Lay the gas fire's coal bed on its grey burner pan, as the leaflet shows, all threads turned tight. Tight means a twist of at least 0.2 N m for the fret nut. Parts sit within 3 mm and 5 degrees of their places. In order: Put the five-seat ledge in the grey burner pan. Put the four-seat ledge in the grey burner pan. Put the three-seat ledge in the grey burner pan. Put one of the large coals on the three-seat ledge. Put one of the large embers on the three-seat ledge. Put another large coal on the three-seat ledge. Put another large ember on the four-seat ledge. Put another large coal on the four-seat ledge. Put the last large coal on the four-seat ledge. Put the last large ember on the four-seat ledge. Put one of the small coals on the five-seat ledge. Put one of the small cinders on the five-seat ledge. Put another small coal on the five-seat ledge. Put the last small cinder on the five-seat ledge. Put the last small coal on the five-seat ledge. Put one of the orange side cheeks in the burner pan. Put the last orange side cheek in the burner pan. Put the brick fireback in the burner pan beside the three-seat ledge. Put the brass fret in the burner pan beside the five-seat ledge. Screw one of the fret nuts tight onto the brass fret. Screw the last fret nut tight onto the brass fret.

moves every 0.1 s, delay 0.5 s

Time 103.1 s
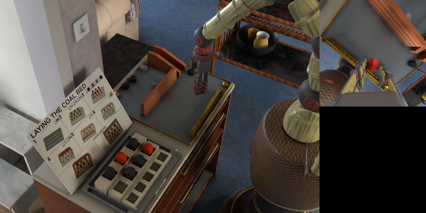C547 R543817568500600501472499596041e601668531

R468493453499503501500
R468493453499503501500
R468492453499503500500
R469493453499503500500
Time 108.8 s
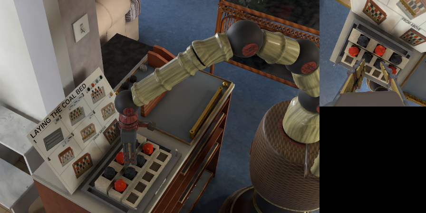C547 R476809473500600500498500600051e566685490

R524500552500498500500
R525500552
R526500552501499500500
R524500551501499500500
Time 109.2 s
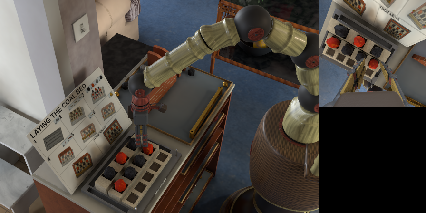C547 R486810495499600500496500600051e573679500

R524501551501498499500
R524501551
R525501552501498500500
R524500552
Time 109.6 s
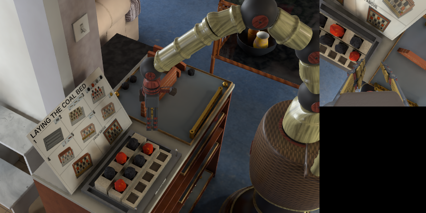C547 R495811516500600499493501600051e578676509

R525500552500498500500
R524500551
R524500551501499499500
R524500551501499499500
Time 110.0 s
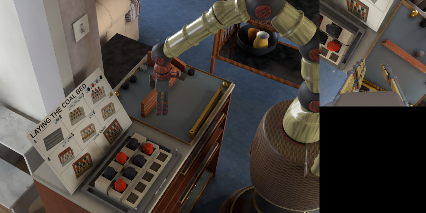C547 R504811537500600499491501600051e583674518

R524500551501498500500
R524500551
R524500551501498500500
R524501551
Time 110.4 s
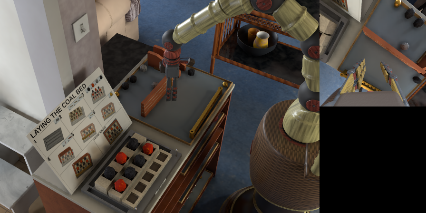C547 R514812559499600499489501599051e587674528

R524501551501499500500
R524502551501499500500
R523506549501498500500
R522513547
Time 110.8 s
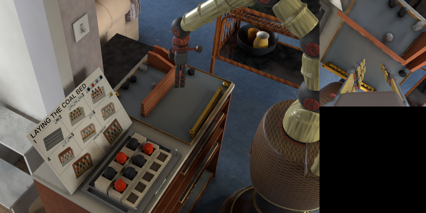C547 R523813580499600499487501599051e591675538

R518520538501499499500
R511523524
R505519509
R502508501
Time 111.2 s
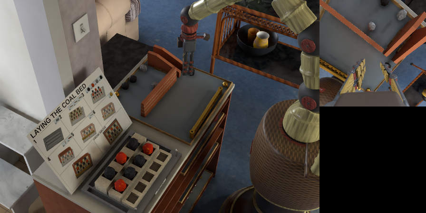C547 R532814602499600499485501599051e594677548

hold
hold
hold
hold
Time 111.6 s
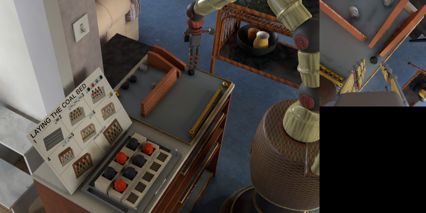C547 R539822618500600499483501598051e594684559

R499499497
hold
hold
hold
